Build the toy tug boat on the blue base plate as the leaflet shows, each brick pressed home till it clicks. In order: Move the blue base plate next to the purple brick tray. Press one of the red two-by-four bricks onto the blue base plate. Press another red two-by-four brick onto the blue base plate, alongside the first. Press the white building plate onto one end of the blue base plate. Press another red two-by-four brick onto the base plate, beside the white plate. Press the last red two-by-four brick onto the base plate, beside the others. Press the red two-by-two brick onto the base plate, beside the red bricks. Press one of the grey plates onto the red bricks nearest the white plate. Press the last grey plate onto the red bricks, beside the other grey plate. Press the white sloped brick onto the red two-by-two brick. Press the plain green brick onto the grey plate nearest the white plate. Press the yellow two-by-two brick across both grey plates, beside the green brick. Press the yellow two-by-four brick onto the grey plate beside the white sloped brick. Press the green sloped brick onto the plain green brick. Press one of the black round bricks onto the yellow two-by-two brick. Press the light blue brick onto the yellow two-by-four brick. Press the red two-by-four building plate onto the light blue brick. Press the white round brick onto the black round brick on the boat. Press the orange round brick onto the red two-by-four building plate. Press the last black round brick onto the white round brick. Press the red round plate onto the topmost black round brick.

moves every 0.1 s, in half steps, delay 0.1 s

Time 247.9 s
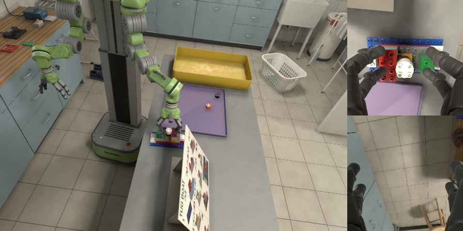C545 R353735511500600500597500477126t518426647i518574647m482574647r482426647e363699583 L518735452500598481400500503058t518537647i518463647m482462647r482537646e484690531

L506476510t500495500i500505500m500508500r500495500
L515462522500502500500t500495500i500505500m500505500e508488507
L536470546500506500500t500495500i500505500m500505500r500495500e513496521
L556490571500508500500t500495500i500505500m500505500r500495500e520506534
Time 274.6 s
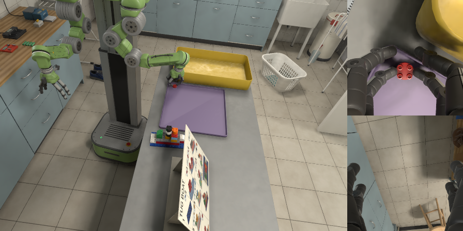C545 R353735511500600500597500477126t518426647i518574647m482574647r482426647e363699583 L526755579489596527592500538024t518520647i518480647m482480647r482521646e458709575

Lt500497500i500503500m500503500r500498500
Lt500495500i500505500m500505500r500496500
L499502502t500495500i500505500m500505500r500496500
Lt500498499i500502499m500503499r500498499
Lt500495498i500507498m500509497r500492498
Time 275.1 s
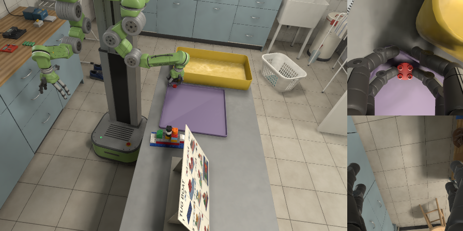C545 R352735511500600500597500477126t518426647i518574647m482574647r482426647e363699583 L526755579489596527592500538015t518515647i518484647m482482647r482519647e458709575

Lt500492497i500511496m500514495r500487496
Lr500487496
hold
Lt500506502i500492503m500502500r500497500
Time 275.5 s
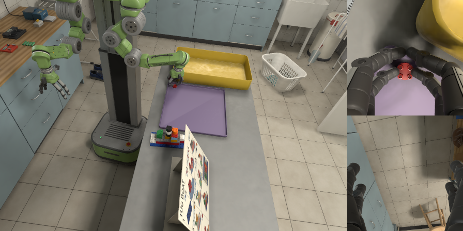C545 R352735511500600500597500477126t518426647i518574647m482574647r482426647e363699583 L526755579489596527592500538000t518508644i518494643m482483646r482518646e458709575

Lm500503500r500496500
Lt500505502r500495500
Lm500504500r500495500
Lr500495500
Lm500505499r500494499
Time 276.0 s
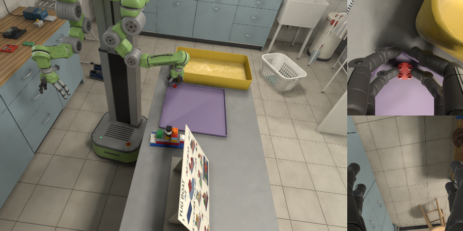C545 R352735511500600500597500477126t518426647i518574647m482574647r482426647e363699583 L526755579489596527592500538013t518514646i518486646m482483647r482517647e458709575

Lr500494499
L500502500m500506499
L498484495500500500500m500506498r500493498
L498464483497502498500m500507498r500493498
L498456455487506495500r500493498
L496458429479508493500m500508497r500492497e496480503
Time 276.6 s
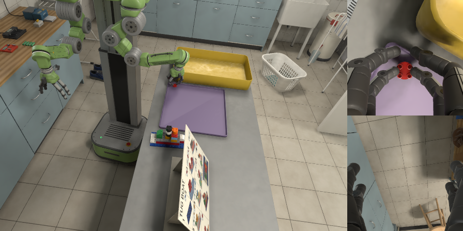C545 R353735511500600500597500477126t518426647i518574647m482574647r482426647e363699583 L526751577490596526593499538013t518514646i518486646m482483648r482516648e458706575

L496466413476510493500e501492503
L498476405474510492500e503498502
L501480404478510494500m500509496r500491496e513502498
L504480403481510496500e522502494
